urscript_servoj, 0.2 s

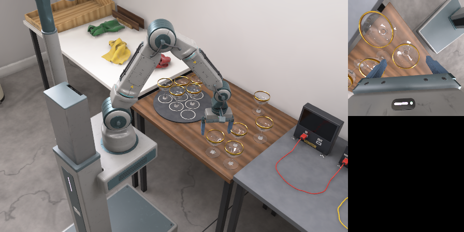R joints 33 23 -8 119 5 38 -94, 393 -273 138, 0 0 -100, -77 64 0, 110. Torso joints 489. Base. Camera -602 -916 1220, 56 51 -65, 69 -73 3
servoj([0.5778, 0.4098, -0.1310, 2.0705, 0.0871, 0.6671, -1.6455])
rq_move(1)
set_torso([0.489])
set_base([0.000, 0.000, 0.0000])

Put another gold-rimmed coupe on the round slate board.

servoj([0.5843, 0.4448, -0.1238, 2.0807, 0.0944, 0.6224, -1.6519])
